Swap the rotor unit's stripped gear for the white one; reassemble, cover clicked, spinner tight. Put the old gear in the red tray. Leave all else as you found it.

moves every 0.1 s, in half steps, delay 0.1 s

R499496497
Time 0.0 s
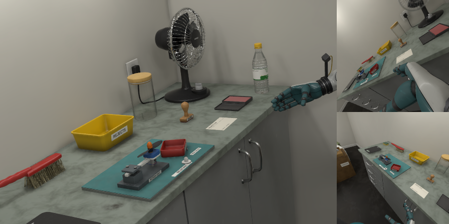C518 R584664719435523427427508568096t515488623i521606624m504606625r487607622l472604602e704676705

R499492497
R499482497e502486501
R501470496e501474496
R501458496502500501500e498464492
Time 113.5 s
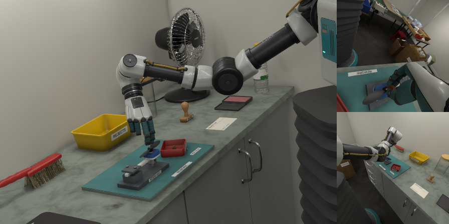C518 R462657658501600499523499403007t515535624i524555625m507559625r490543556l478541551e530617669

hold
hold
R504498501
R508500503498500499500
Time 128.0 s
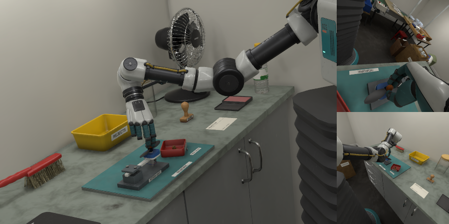C518 R462660658500600500519500402011t515532624i524558625m506557625r490540566l478539560e530618668

R504496498500586500500t502518494i499493497r500500497
R505496496500594500500t503518494i498491497r500500497l501501497
R503496495500598500500t503520492i498490496m500490495
R503496495499598502500t504523491i498489496m500489495r500500497l501501498
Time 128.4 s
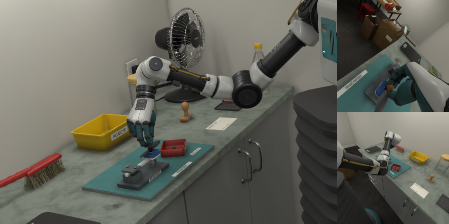C518 R462660659500600501456501410007t514535623i523558625m506557625r490540562l479539556e544632676

R503498495499598502500t504524490i498488495m500488494r500500497l500500498
R503498495500598500500l500500498
R503498495500600500500t503523491r500501497l500500498
R503498495500600500500
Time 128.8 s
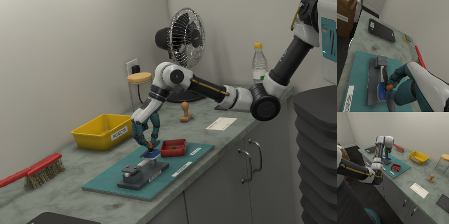C518 R462660659500600500407500464007t515535623i524557625m507557625r490540559l479540553e556643671

R502498497501598498500t503521491i498490496m499489494l500501498
R502498497501598498500
R502498497501600498500t504519492i498491496r500501499
R502498497501600498500l500501499
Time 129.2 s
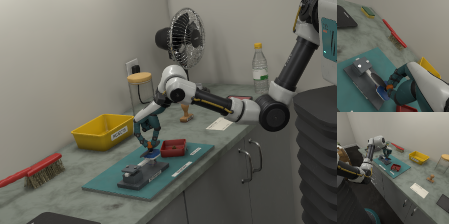C518 R462660658499600499407500536007t514536623i524557625m507558625r490541557l478541551e558646652

R502498497501600498500i498490496
R502498497501600498500t503521491r499501499
R502498497502598497500t503523491i498489496m499488494
R502498497502598497500
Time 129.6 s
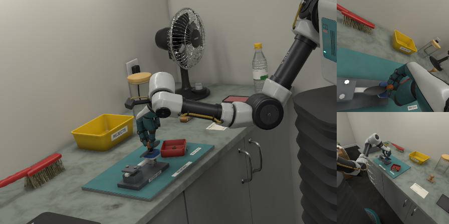C518 R462660658499600499457500590007t515535623i524557624m507557624r490542556l478542551e551640640

R502498497501598498500
R502496497501582498500
R504496498501562498500
R503496499500534500500
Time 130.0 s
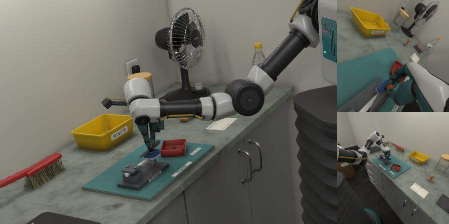C518 R462660658500600500521500598007t515536623i524557625m506557625r490543556l478542550e537626637

R504496501500512500500t503521491
hold
hold
R504496498500498500500t502512496i499494498m499494497
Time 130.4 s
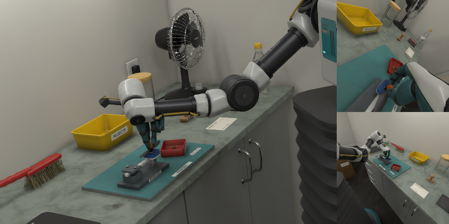C518 R462660658500600501531500595007t515535623i524557625m506557624r490543556l478542550e534622637

R504496498500496500500t500501500i500499500m500499500
Rt500498500i500502500m500502500
R502496497500492500500t500496500i500504500m501504500
R502496497500474500500t500494500i500507500m500508500r500499502l500499501
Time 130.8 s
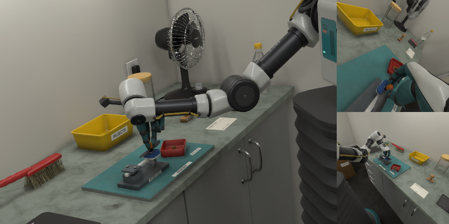C518 R462660658500600500529500596011t515533624i524559625m506558625r490543556l478542550e535623637

R502494497500454500500t500494500i500508500m500509500r500499504l500499503
R504496498500430500500i499505501m500506501l501498506
R503496499500412500500t500499501m500502501r500499506l500499504
R503498499500402500500l500500502
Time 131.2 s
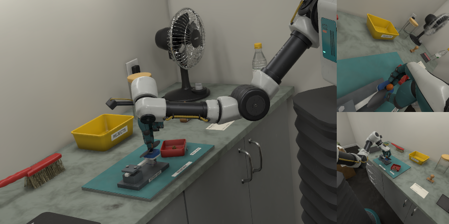C518 R462660658500600500487500599025t515527624i524567625m507567625r490541560l478540555e541631637

R503496499499402502500r500499505l500500502
R503496499499400502500r500500502
R501496498502402501500r500500502
R502498497502402501500l501500502
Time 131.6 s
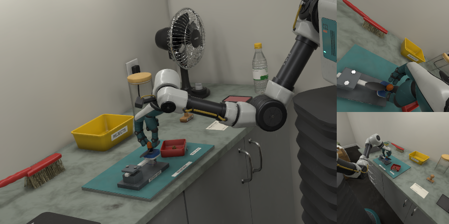C518 R462660658500600499423501564024t515527625i523567626m507567626r490540565l478540557e554642642

R502498497500402500500
R503496499500400500500
R503496499498400499500l500499501
R504496498498402499500
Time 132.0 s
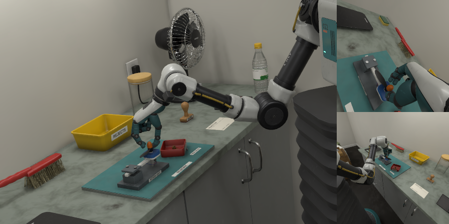C518 R462660658500600501400500494024t515527625i523567626m507567626r490540566l479540559e558646657

R501496498498400499500
R501496498498400499500
R501496498498400499500
R503496499497402498500
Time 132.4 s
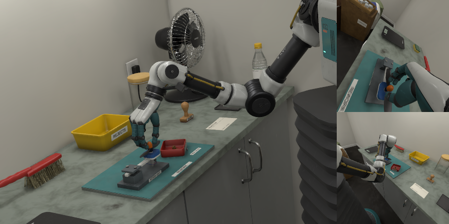C518 R462660658500600501431501428024t515527625i523567626m507567626r490540566l478539559e553640674

R503496499497402498500
R502494501498404499500
R501494498500408500500
R502494497500424500500
